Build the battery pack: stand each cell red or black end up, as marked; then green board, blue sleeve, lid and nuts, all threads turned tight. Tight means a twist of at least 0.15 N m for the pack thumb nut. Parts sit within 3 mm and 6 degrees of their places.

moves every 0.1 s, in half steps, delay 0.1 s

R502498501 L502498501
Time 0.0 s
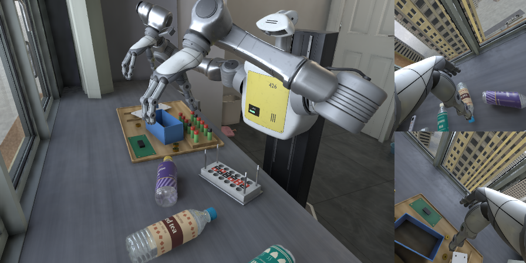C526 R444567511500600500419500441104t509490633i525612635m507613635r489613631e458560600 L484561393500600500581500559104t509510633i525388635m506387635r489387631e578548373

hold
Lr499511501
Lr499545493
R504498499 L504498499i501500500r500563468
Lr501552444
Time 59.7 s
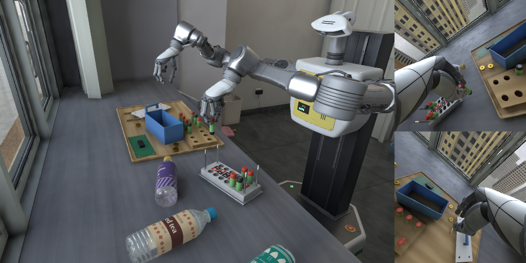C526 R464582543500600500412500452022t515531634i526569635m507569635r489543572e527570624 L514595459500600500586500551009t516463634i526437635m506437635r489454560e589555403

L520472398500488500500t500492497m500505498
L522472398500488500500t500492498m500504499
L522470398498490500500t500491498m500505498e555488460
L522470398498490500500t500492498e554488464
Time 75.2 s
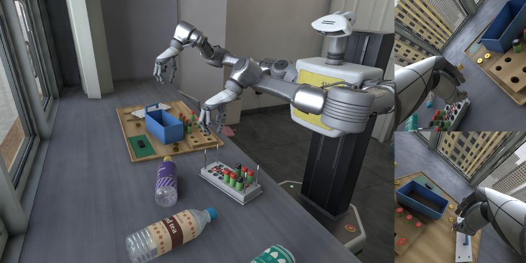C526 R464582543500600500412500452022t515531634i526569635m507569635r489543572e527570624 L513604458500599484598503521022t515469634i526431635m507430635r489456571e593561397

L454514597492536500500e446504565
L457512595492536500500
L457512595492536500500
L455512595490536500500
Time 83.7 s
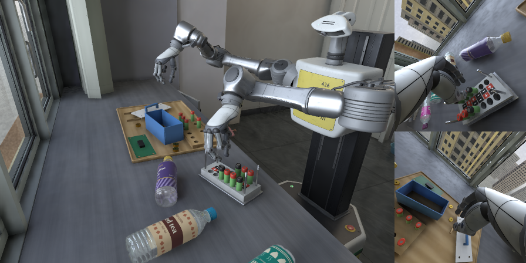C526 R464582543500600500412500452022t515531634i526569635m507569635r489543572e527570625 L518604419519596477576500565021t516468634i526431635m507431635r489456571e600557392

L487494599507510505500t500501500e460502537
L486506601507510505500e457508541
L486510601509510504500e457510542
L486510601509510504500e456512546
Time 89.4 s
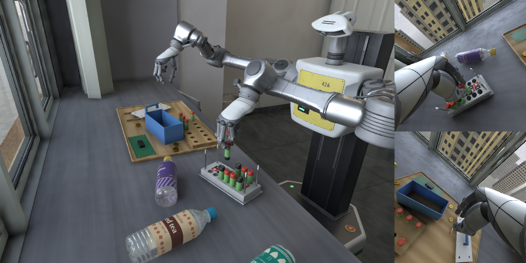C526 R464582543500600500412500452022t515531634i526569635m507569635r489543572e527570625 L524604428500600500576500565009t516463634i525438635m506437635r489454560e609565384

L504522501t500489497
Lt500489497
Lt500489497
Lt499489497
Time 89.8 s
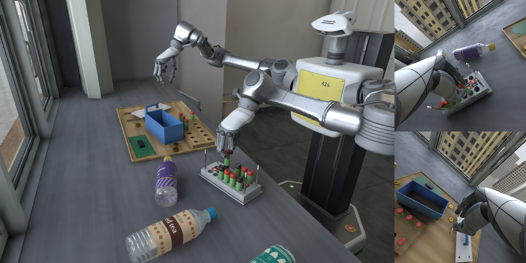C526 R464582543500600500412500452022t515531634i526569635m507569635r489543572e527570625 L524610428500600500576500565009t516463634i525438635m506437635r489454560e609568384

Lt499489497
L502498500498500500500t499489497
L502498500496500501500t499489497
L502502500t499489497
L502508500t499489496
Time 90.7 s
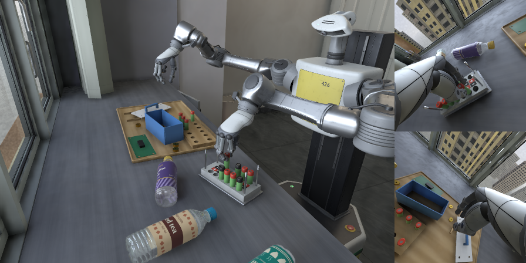C526 R464582543500600500412500452022t515531634i526569635m507569635r489543572e527570625 L524613428500600498576501565009t516463634i525438635m506437635r489454560e608569384

L504518499t499489497
L502512500t498489497
L502506500t498489497
L502500498t498489497
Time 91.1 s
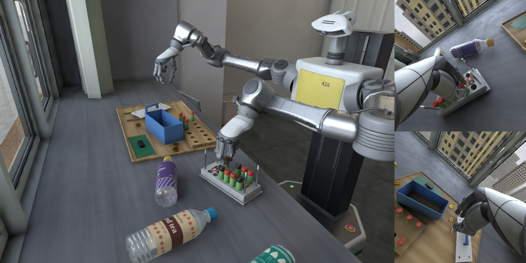C526 R464582543500600500412500452022t515531634i526569635m507569635r489543572e527570625 L524616429500600498576501565010t516463634i525438635m506437635r489454560e608572384

Lt498489496
Lt498489496
Lt498492497i500502499m500506497
Lt499497500i500501500m500502499
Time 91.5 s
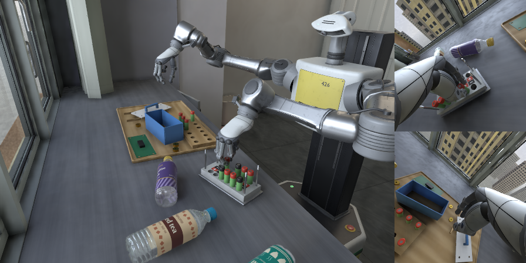C526 R464582543500600500412500452022t515531634i526569635m507569635r489543572e527570625 L524616428500600498576501565009t516463634i525438635m506437635r489454560e608572384

Lt500500501i500499500m500499500
Lt500501500
Li500499500m500499500
Li500499500m500499500
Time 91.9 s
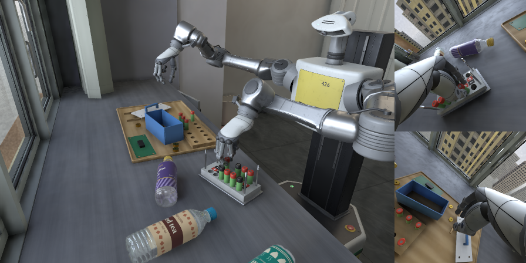C526 R464582543500600500412500452022t515531634i526569635m507569635r489543572e527570625 L524616428500600498576501565013t516465635i526436635m506435635r489454560e608572384

Lt500503500i500497500m500497500
Lt499504500i500495500m500495500r500501503
Lt500503500r500502506
Li500497500m501498500r500503507
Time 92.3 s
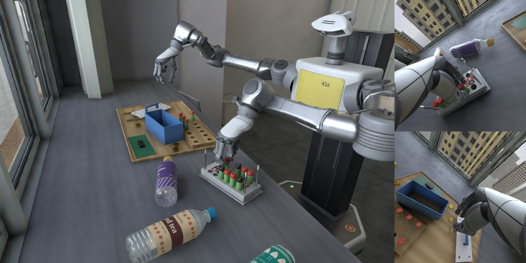C526 R464582543500600500412500452022t515531634i526569635m507569635r489543572e527570625 L524616428500600498576501565020t515468634i526433635m506432635r489454562e608572384

Lr500502507
L502496500
L502492500r500500503
L502476498
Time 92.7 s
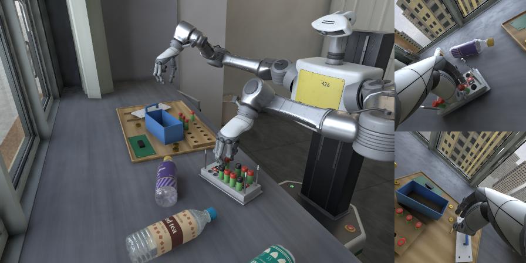C526 R464582543500600500412500452022t515531634i526569635m507569635r489543572e527570625 L524616428500600498576501565022t515469634i526431635m507430636r489457570e608572384

L502456500
L498432510500504500500r500500501
L493420523500510500500e484452517
L480440551500520500500e470460527
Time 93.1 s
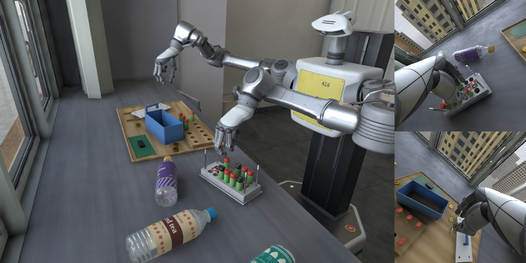C526 R464582543500600500412500452022t515531634i526569635m507569635r489543572e527570625 L523606430500600498577501564022t515469634i526431635m507430636r489457571e608567384

L466470577500528500500
L459496592500534500500
L459508594500536500500
L461514596502536500500
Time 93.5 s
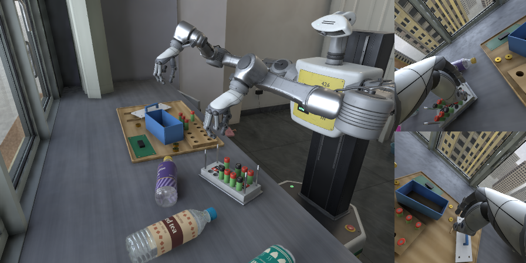C526 R464582543500600500412500452022t515531634i526569635m507569635r489543572e527570624 L515600446500600498589501546022t515469634i526431635m507430636r489457571e599562391

L461514596502536500500
L461512596502536500500e451510550
L461512596502536502500
L459512596504536503500
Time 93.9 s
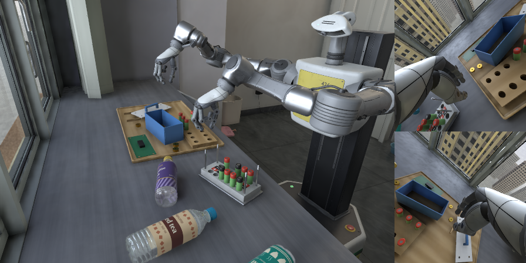C526 R464582543500600500412500452022t515531634i526569635m507569635r489543572e527570624 L506603467501600498598500521022t515469634i526431635m507430636r489457571e588564402

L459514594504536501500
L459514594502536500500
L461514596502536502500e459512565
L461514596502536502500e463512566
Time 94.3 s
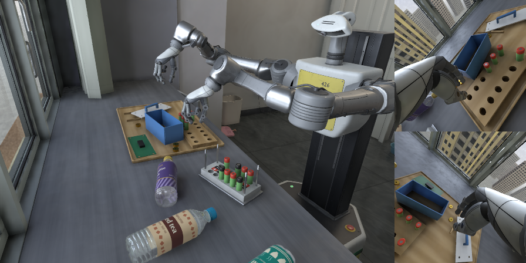C526 R464582543500600500412500452022t515531634i526569635m507569635r489543572e527570624 L497606488501600499600499495022t515469634i526431635m507430636r489457571e578567414

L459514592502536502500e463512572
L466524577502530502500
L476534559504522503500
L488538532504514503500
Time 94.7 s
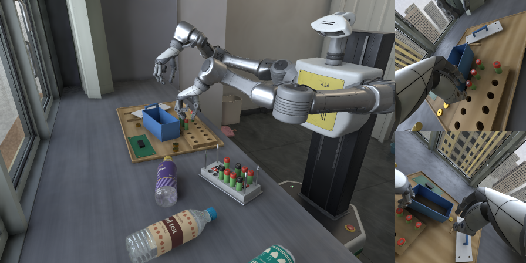C526 R464582543500600500412500452022t515531634i526569635m507569635r489543572e527570624 L489611506501600499596499471022t515469634i526431635m507430636r489457571e571569429

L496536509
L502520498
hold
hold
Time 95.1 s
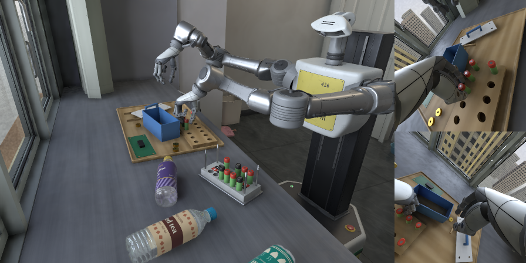C526 R464582543500600500412500452022t515531634i526569635m507569635r489543572e527570624 L488617509500600500594500467022t515469634i526431635m507430636r489457571e570574432

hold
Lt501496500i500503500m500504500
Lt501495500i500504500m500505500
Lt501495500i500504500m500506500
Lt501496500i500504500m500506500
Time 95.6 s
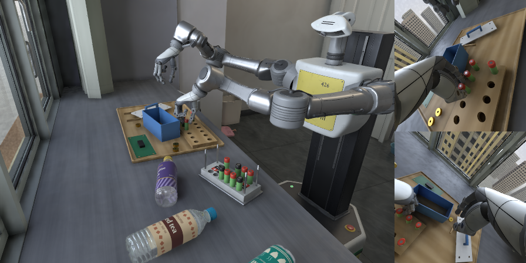C526 R464582543500600500412500452022t515531634i526569635m507569635r489543572e527570624 L488617509500600500595500467014t516465634i526434635m507434636r489457571e570574431

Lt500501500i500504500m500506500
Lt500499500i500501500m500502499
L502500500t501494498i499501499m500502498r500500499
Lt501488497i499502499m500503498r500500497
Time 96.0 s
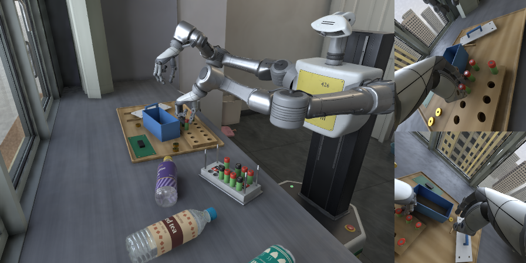C526 R464582543500600500412500452022t515531634i526569635m507569635r489543572e527570624 L488617509500600500595501467012t516466635i526436635m507438636r489457571e570574431

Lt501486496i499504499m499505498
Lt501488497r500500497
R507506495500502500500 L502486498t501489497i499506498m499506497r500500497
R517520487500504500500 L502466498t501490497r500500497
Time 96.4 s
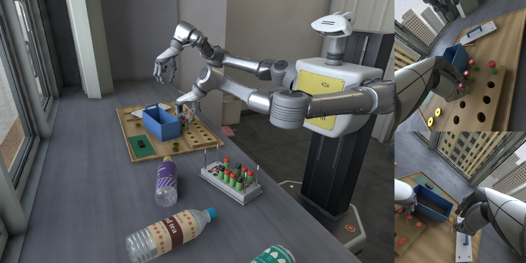C526 R464582543500600500412500452022t515531634i526569635m507569635r489543572e527570624 L488617509500600500595500467009t517462634i526435636m506438635r489457568e570574432

R527536477500506500500 L507448483500494500500t500492497m500504498r500500497
R537550469500508500500 L514438458500484500500t500494498i499505498m501503499r500499497
R545564460500508500500 L522442431500476500500t500493498r500499497e518462461
R549570457500510500500 L526456411500470500500t500492498e527466446
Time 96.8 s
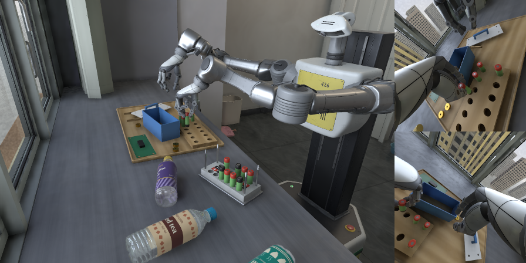C526 R470592538501600500410500457022t515531634i526569635m507569635r489543572e527573624 L489606503499600500597501475009t516463634i526435635m507439635r489456564e571569429

R547568458500510500500 L530464402500466500500t500491498r500499498e532480439
R542562463500508500500 L530468398498464498500t500490497i499506498m499504498e534484443
R532552472500506500500 L530468398498462498500t500489496r500499498e535480448
R519538485500504500500 L530468400498462498500t500489496r500499499e536480450
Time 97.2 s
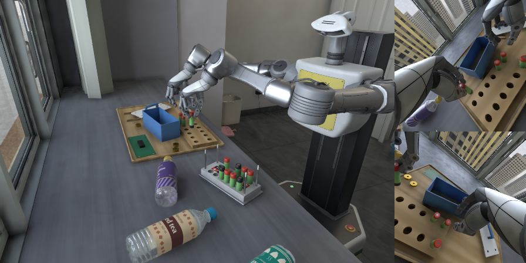C526 R480607529500600500407500463022t515531634i526569635m507569635r489543572e525582622 L496598479500600500600500503009t516462634i526435635m506439635r489455561e580562413

R509524494 L530468398498464500500t500490497r500498499e538478452
R504508499 L530468398498464500500t500490497
L530468398500464498500t500490497
L530468398500464498500t500490497
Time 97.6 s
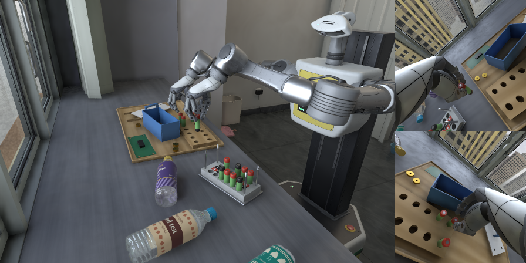C526 R481611528500600500407500464022t515531634i526569635m507569635r489543572e525584621 L502592458500600500596500530009t517462634i526435635m506439635r489453560e589558402

L530468398498462500500t500490497
L528468398498462500500t500490497
L528478400498464498500t499490497e536486470
L527500403498466498500t499490497e536492470
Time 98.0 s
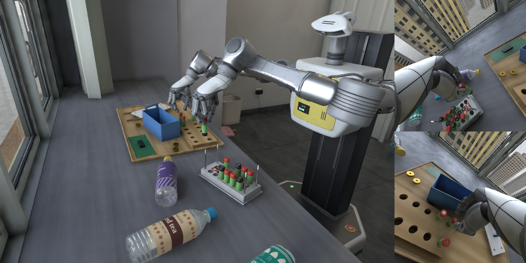C526 R481610528500600500407500464022t515531634i526569635m507569635r489543572e525584622 L507586439500600500586500551009t516462634i526435635m506439635r489453560e596556396

L523528423498472500500t499490497i498507498e528514473
L515558454500484500500t499492497i499506498m501503499e514536478
L508578479500492500500t499493498m501502499e505548485
L504582493t499493499i499505499m500502500e500546492
